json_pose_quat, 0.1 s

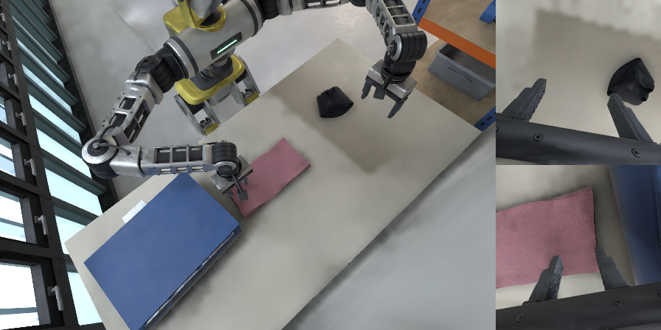R 409 -235 70, 1 0 -100, -2 -100 0, 45. L 529 221 181, -1 0 -100, -100 -1 1, 85. Base. Camera 724 -338 883, -39 19 -90, 63 77 -11
{"right": {"position": [0.409, -0.235, 0.070], "rotation": [0.000, -1.000, 0.011, -0.004], "gripper": 0.045}, "left": {"position": [0.529, 0.221, 0.181], "rotation": [0.003, 0.709, -0.705, -0.001], "gripper": 0.085}, "base": [0.000, 0.000, 0.000]}

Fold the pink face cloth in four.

{"right": {"position": [0.410, -0.235, 0.065], "rotation": [0.000, -1.000, 0.012, -0.004]}, "left": {"position": [0.530, 0.220, 0.181]}}
